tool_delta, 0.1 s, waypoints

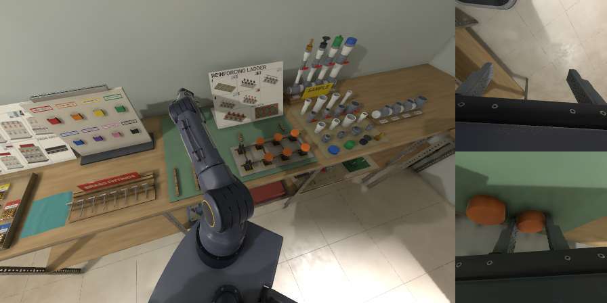R -314 720 789, -46 83 31, -56 0 -83, 40. L -462 482 -264, 0 100 0, -41 0 -91, 110. Base. Head -66 54. Camera 745, 0 81 58, 100 0 0

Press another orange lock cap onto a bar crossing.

R498499498500500500490 L501501500500500500500 B500500501
